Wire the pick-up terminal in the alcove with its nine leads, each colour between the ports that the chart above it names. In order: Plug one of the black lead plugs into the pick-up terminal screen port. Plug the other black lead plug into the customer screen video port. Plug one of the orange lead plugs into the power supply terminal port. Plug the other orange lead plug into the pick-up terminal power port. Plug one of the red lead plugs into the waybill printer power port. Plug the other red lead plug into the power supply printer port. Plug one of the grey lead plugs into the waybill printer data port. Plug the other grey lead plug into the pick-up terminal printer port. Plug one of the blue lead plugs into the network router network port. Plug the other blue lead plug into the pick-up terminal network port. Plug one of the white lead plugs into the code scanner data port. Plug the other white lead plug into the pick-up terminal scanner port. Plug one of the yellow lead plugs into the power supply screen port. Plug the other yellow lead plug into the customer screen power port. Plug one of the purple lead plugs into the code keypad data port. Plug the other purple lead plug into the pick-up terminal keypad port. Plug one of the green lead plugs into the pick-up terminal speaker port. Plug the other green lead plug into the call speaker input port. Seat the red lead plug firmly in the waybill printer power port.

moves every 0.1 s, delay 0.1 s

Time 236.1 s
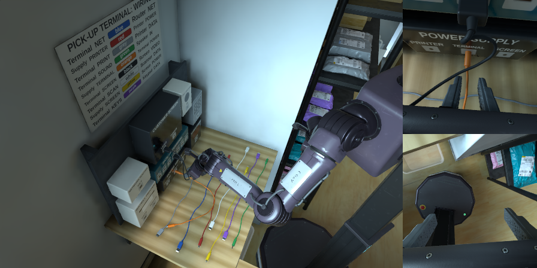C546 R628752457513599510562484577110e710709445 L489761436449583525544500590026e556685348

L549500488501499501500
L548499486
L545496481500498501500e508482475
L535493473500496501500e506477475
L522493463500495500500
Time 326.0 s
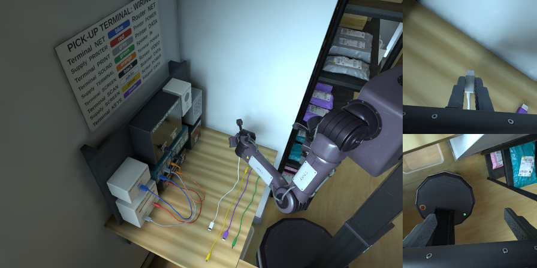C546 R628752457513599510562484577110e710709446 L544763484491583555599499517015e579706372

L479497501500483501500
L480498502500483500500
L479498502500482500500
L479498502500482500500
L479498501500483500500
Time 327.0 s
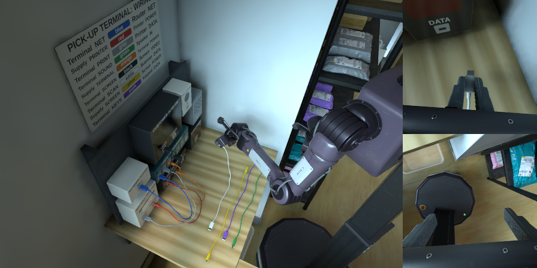C546 R628752457513599510562484577110e710709446 L520762486459584537566499575015e576707382

L479500500500483501500
L478501501501485501500
L476502504501488502500
L479502506501492502500
L486501505500496501500
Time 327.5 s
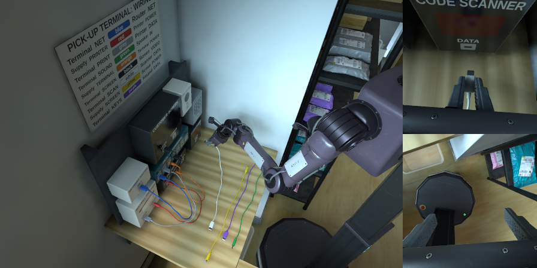C546 R628752457513599510562484577110e710709446 L507764488449582526546500589015e571705391

L493500502500498501500
L498499500
hold
hold
L501499500
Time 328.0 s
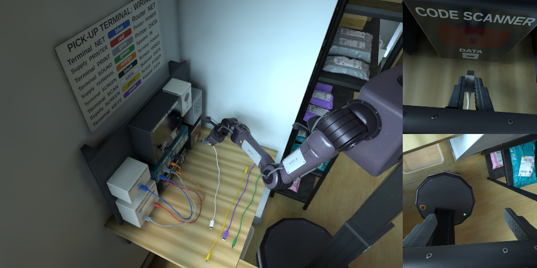C546 R628752457513599510562484577110e710709446 L505764488448582525544500590015e570704393

L498499501
L494498502500499500500
L491497503
L491497503
L493498503
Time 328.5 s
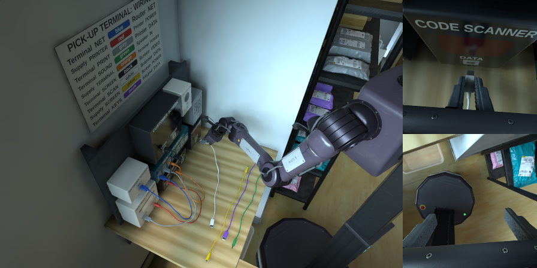C546 R628752457513599510562484577110e710709446 L501763490448582525543500590015e569703396

L495499502
L497499502
L497498502
L497498501
L496498501
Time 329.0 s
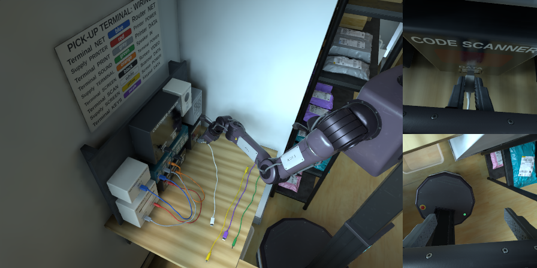C546 R628752457513599510562484577110e710709446 L499763491448582525543500590015e568702398

L494498503
L493498503
L492497504
L491497505
L490497505
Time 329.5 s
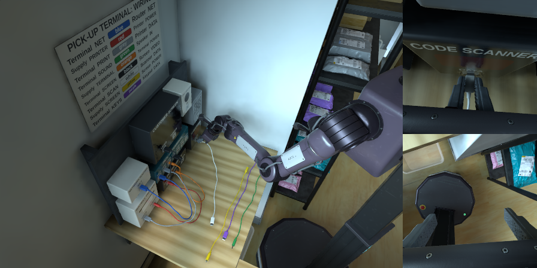C546 R628752457513599510562484577110e710709445 L497763491449583524543501590015e567701400

hold
L496498502
L499498501
L501498500
L502498499
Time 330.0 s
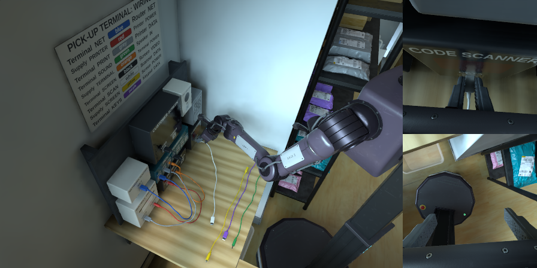C546 R628752457513599510562484577110e710709445 L497763491448582524543500590015e567702400

L502498499
hold
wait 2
L502498499500500500517
hold
hold
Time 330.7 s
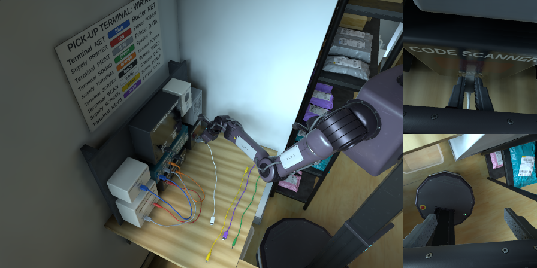C546 R628752457513599510562484577110e710709446 L497763491448582525543500590015e568702399

hold
hold
hold
L502499499
L506496498
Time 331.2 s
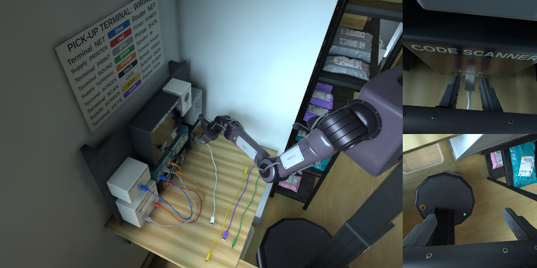C546 R628752457513599510562484577110e710709446 L497763491448582525543500590032e568702399

L511494493
L513492482500500499500
L513490471499499498500
L512491459499497497500
L512494451499494497500
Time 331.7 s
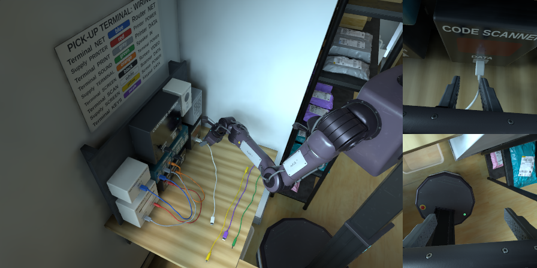C546 R628752457513599510562484577110e710709445 L503759479450583523541499591032e572705386

L513498448499489498500
L514500448499485498500
L516501448499483498500
L516501448499482498500
L517502448499482498500e502491467
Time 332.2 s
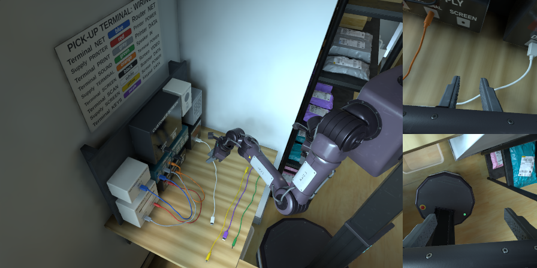C546 R628752457513599510562484577110e710709445 L511759450449586509516499599032e578705366

L517502448499482498500e501489467
L517502448500482498500
L517502448500482498500
L517502449500482498500
L517502449500481499500
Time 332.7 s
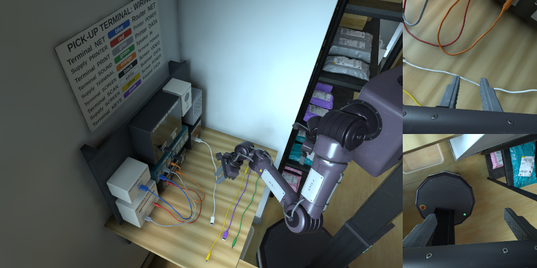C546 R628752457513599510562484577110e710709445 L520760422453588492482499598032e583699348

L518502449500482499500
L517501449500482499500
L517502450500482498500
L515502453500482499500
L509503460499482500500
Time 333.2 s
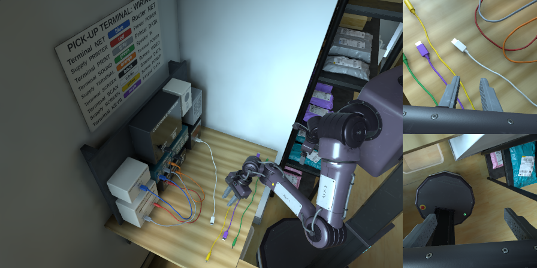C546 R628752457513599510562484577110e710709445 L529761395461589478449499586032e595693336

L501504468498482501500
L492506478497483502500
L484506488497483504500
L479507495496483504500
L477507498495484504500
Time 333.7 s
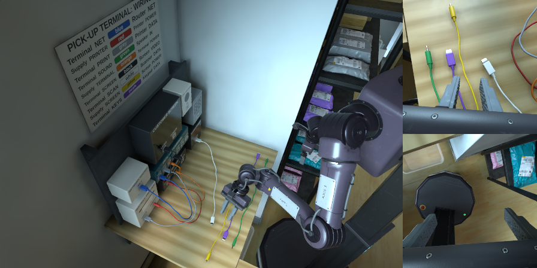C546 R628752457513599510562484577110e710709445 L523765384467586461424500565032e586693339

L477507500496486503500
L479506502497489502500
L484504503498493502500
L490502502498496501500
hold
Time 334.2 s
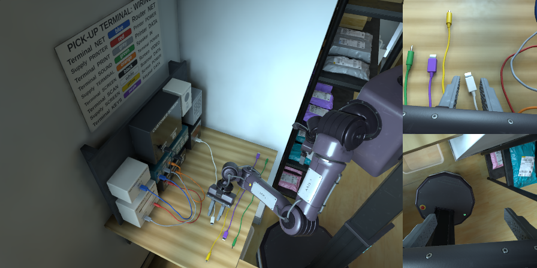C546 R628752457513599510562484577110e710709445 L512768385472582450413500550032e575696348

L500499500
L501499500
hold
L501500500
L501504499
L502508499
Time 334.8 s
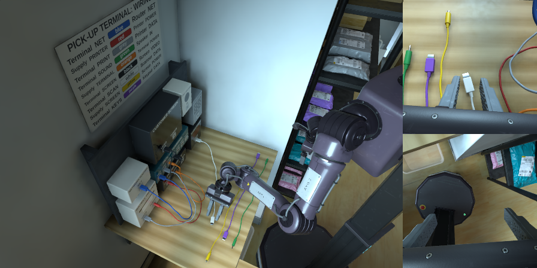C546 R628752457513599510562484577110e710709445 L512769385472582450413500550032e575697349

L503510500
L502509500
L501507500
L501505499
L501502499
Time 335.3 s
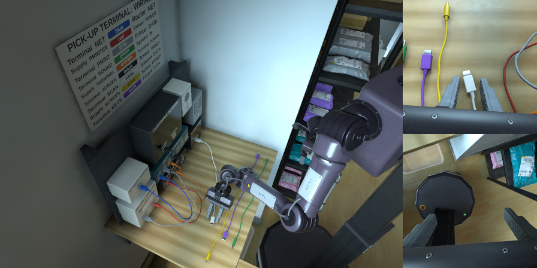C546 R628752457513599510562484577110e710709445 L512774385472582450413500550032e578700352

hold
hold
L501499500500500500468
hold
hold
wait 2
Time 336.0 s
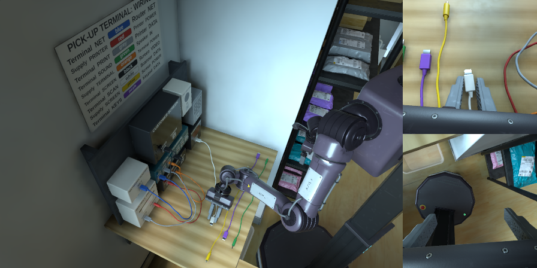C546 R628752457513599510562484577110e710709445 L512774385472582450413500550015e578700352

hold
L503496500500502501500
L505491500500504501500
L508486500500508501500
L511483500499513501500
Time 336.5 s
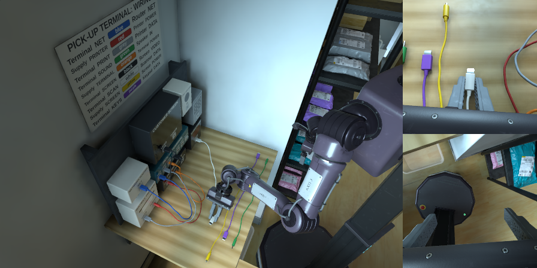C546 R628752457513599510562484577110e710709445 L513772385469582452416499554015e578697347

L514485501498516501500
L514490502498517501500
L513492504499517501500
L512492506499517501500
L510491509499518501500
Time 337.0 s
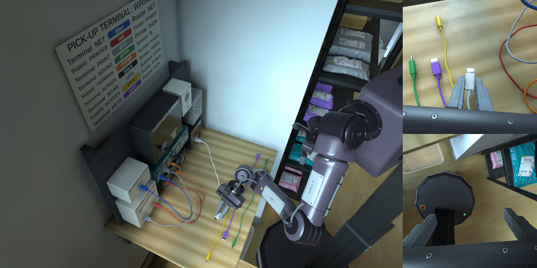C546 R628752457513599510562484577110e710709445 L520766387454580462436500577015e575688336

L508491513500518500500e496486487
L506490515500517500500e498488488
L505489517501517500500
L505489518501518499500
L505488518500518499500
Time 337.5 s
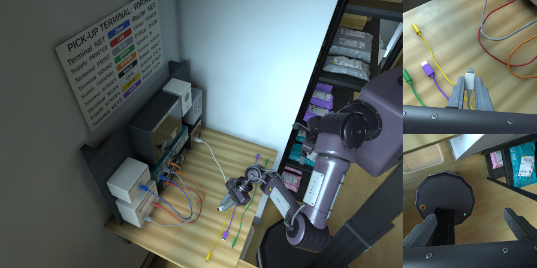C546 R628752457513599510562484577110e710709445 L523761395444580480465500594015e576682330

L505488518500518500500
L504488518500518500500
L505489518500517499500
L506489518500517499500
L506488518500518499500
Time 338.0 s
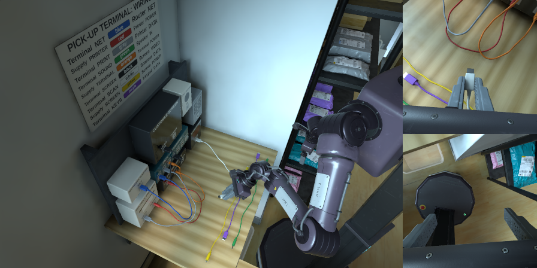C546 R628752457513599510562484577110e710709445 L525755405441581499499500600015e580679326

L505488518501518499500e514496493
L504488519501518499500e513497495
L504488520500518499500e513501498
L497486523500516500500
L486484528500515500500
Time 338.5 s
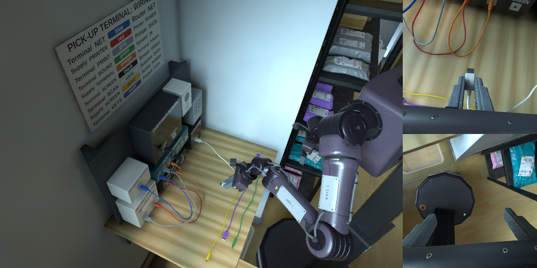C546 R628752457513599510562484577110e710709445 L526748416446582519533500595015e586679325

L476483531500511499500
L467485529500506499500
L462486528
L460487528500500500500
L460487527
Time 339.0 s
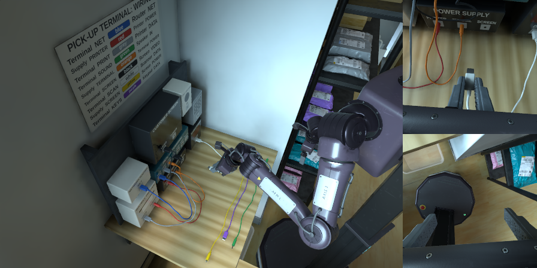C546 R628752457513599510562484577110e710709445 L509740432449582526545500589015e584698346

L460487525e470512541
L463490523500499501500e470505534
L468492519e474501528
L477494514e480499520
L485496508e487498512
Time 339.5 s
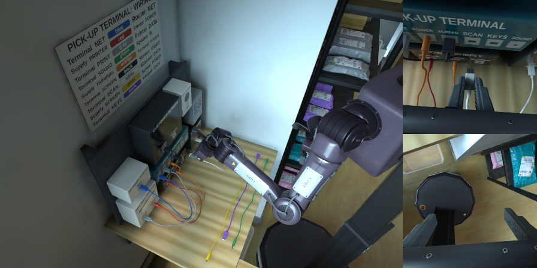C546 R628752457513599510562484577110e710709446 L488735445448582525544500590015e570702364

L493498503e493498506
L499498501e496499502
Le498500501
hold
hold
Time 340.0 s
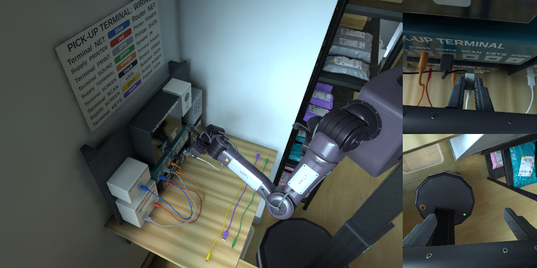C546 R628752457513599510562484577110e710709445 L485735446448582525544500590015e568701366

L497499501
L493499502
L492498503
L494498503
L495498503
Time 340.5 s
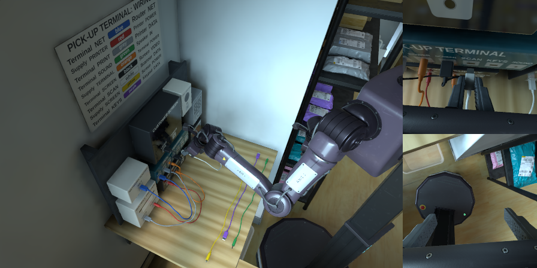C546 R628752457513599510562484577110e710709445 L481735448448582525544500590015e566701368

L496498502
L498499501
L498499501
L497499502
L495498502
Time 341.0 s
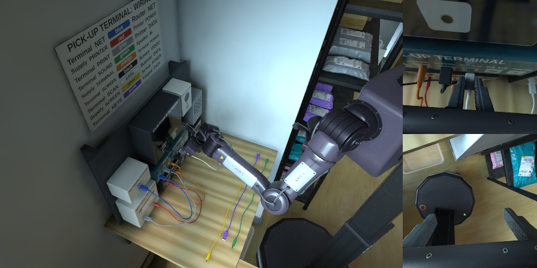C546 R628752457513599510562484577110e710709445 L479735449448582525544500590015e564700369

L494498503
L493498504
L492498504
L490498505
hold
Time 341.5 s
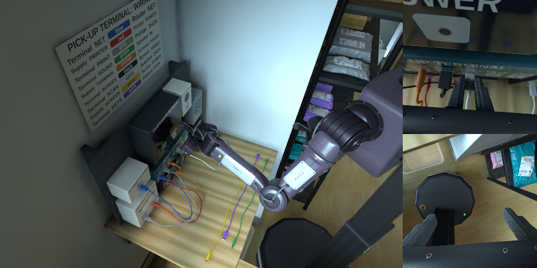C546 R628752457513599510562484577110e710709445 L477735449449583524544501590015e563700372

L494498503
L497498502
L499499500
L501499500
L502499499
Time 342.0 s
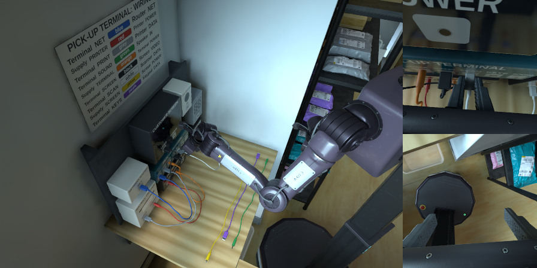C546 R628752457513599510562484577110e710709445 L477735449449582525544500590015e563700371

hold
hold
L502498500500500500510
L502498500500500500508
hold
hold
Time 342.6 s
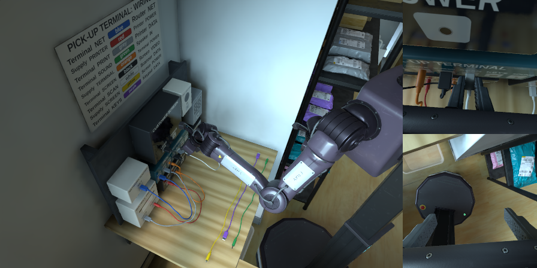C546 R628752457513599510562484577110e710709445 L477735449448582525544500590022e563700370

hold
hold
L502499499
L506497497
L512493495
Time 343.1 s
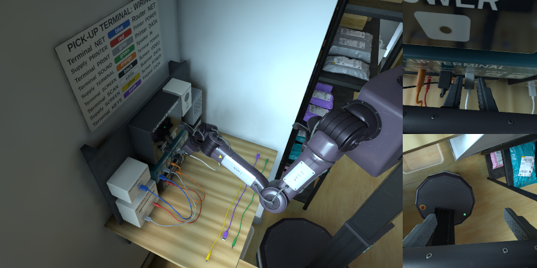C546 R628752457513599510562484577110e710709445 L478734449448582525544500590023e564700370

L520487498501504502500
L528482502503509504500
L534485504503513505500e515500479
L538490506503515506500
L539496506504517505500
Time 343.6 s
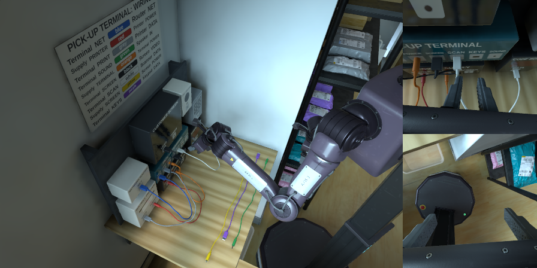C546 R628752457513599510562484577110e710708445 L494728450448577538559500580023e572701360

L539502504503518503500
L537509503502518502500
L535515503501518500500
L533519502499518499500
L532522501498518499500
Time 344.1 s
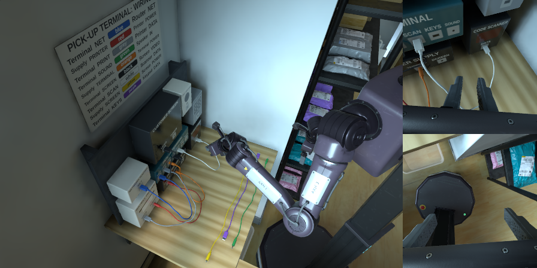C546 R628752457513599510562484577110e710709445 L513734452463574556583500555023e580698348

L532523500498518499500
L532523500498518499500
L532523500498518499500
L531523499498518499500
L532523499498519499500
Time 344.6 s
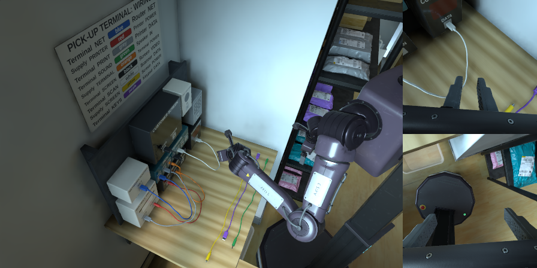C546 R628752457513599510562484577110e710709445 L530747452485577562597500524023e580695344

L531522499497518500500
L531522499497518500500
L532523499498518500500
L532522499498518500500
L530521498498517500500
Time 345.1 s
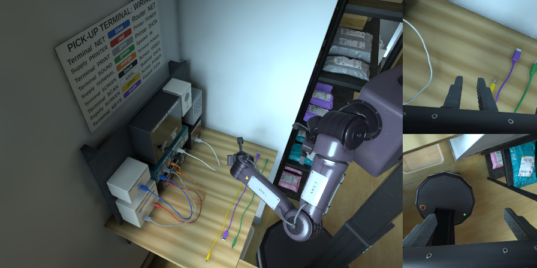C546 R628752457513599510562484577110e710709445 L547760452506580560599500489023e576694344

L526519498498515500500
L522515498498513501500
L515510499499509501500
L510506499499505500500
hold
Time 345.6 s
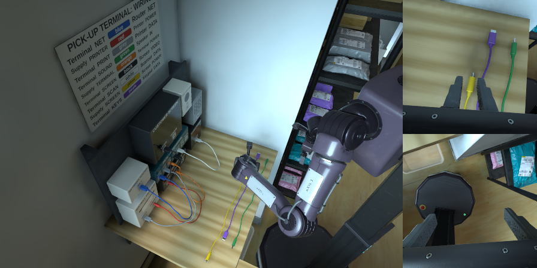C546 R628752457513599510562484577110e710709446 L557768452518582555595500468023e573694346

hold
hold
L501505500
L501510501
L501511501
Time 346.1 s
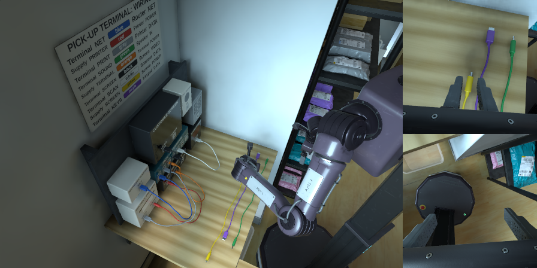C546 R628752457513599510562484577110e710709445 L557770452518582555595500468023e574695347

L501509500
L501507500
L501505500
hold
L502501499
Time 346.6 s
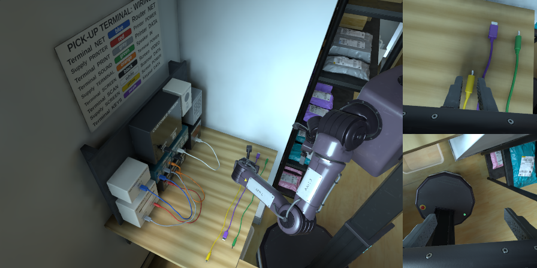C546 R628752457513599510562484577110e710708445 L557774452518582555595500468023e574696348

hold
hold
L501501500500500500477
hold
hold
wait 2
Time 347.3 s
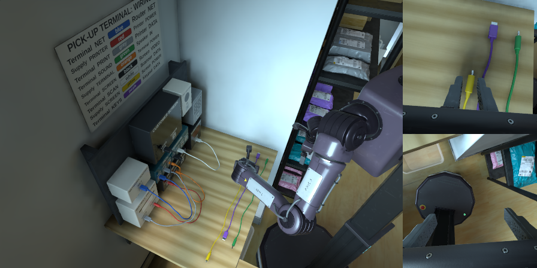C546 R628752457513599510562484577110e710709445 L558774452519581555595500468012e574696348

hold
L500500499
L498494500500497501500
L495488500500494501500
L493483500500490500500
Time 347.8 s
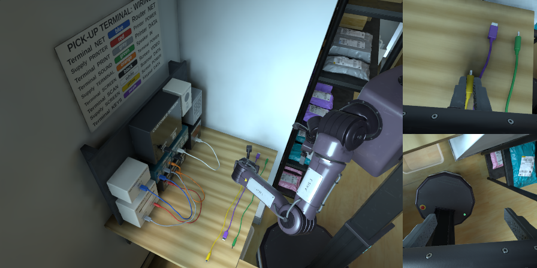C546 R628752457513599510562484577110e710709445 L557772452517582555596500471011e575696347

L490483500500485500500
L488486501500483500500
L487490501500483500500
L486493501500483501500
L487494501500482500500
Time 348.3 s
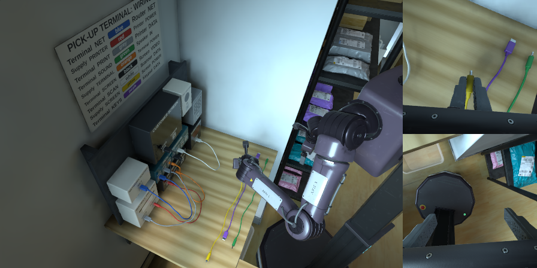C546 R628752457513599510562484577110e710709445 L550765453500582558600500500011e582696344

L487493501500482500500
L487493500500482501500
L487492500500482501500
L487493500500482500500
L487493500500483500500
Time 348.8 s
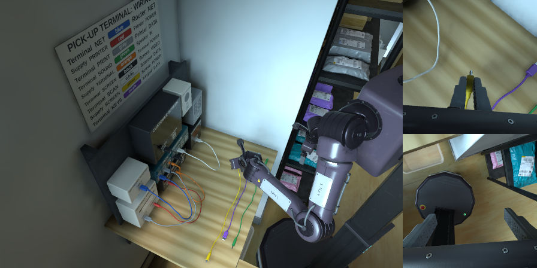C546 R628752457513599510562484577110e710709445 L542762453481582554594500534011e589698345

L487493500500483500500
L487493500500482501500
L487493499500482501500
L487492499500482500500
L487493499500482500500
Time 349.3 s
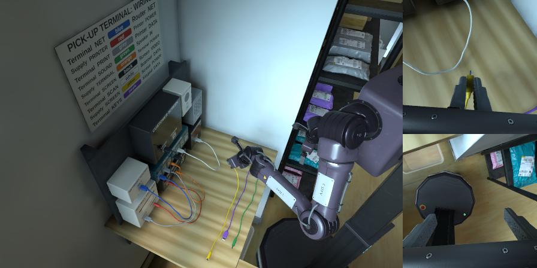C546 R628752457513599510562484577110e710709445 L534759453464582544577500563011e593701349

L485495497500483500500
L482498495500483500500
L477503492500483501500
L470509489500483501500
L462512492500488500500
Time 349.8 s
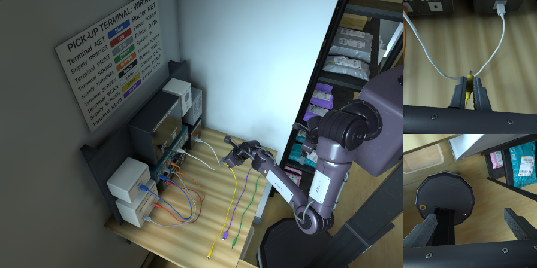C546 R628752457513599510562484577110e710709446 L522759450451582530552500585011e589703354

L454511498500494500500
L451508503500497501500
L453505507
L460502509
L468500508
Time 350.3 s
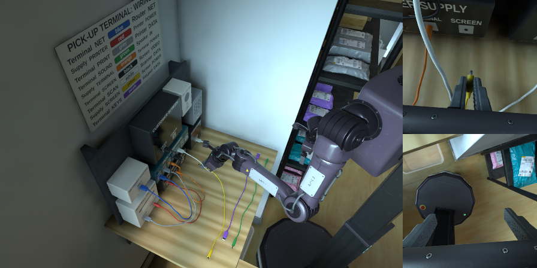C546 R628752457513599510562484577110e710709446 L497764451448582525544500590011e581706369

L479499506
L488499503
L496499501
hold
hold
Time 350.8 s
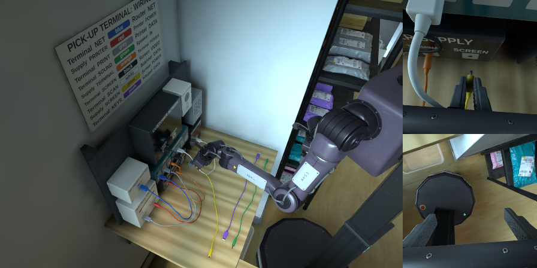C546 R628752457513599510562484577110e710708446 L488765453448582525544500590011e578706374

L496497501500498499500
L492495502500496499500
L491496503500497500500
L492498503
L494498503
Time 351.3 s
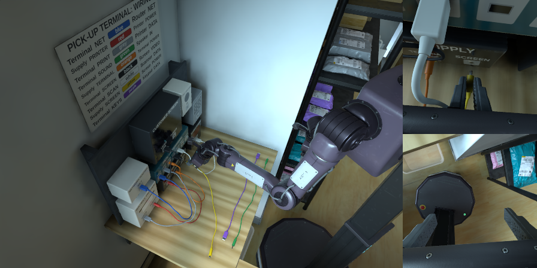C546 R628752457513599510562484577110e710709446 L484764454448582523540500591011e575706377

L496498502
L497498502
L498498502
L497498502
L496498502
